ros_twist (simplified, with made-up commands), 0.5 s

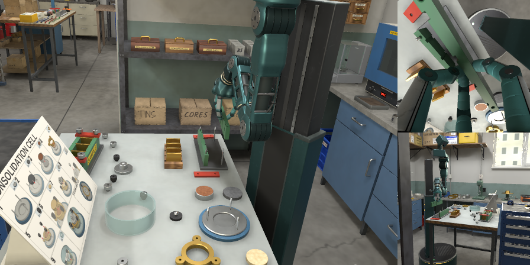R -41 -266 1009, 0 0 -100, 16 99 0, 7, tips 0 -6 149, 20 12 152, -5 3 151. Base. Camera 935 611 1538, -63 -65 -42, -74 67 7

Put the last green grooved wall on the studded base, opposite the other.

twist: {linear: {x: 0.042, y: 0.007, z: -0.051}, angular: {x: 0.03, y: 0.04, z: 0.09}}
gripper: {position: 0.030}
thumb: {thumb_x: 0.000, thumb_y: 0.000, thumb_z: 0.000}
index: {index_x: 0.000, index_y: 0.000, index_z: 0.000}
middle: {middle_x: 0.000, middle_y: 0.000, middle_z: 0.000}
cmd_vel: {linear: {x: 0.000, y: 0.000}, angular: {z: 0.000}}
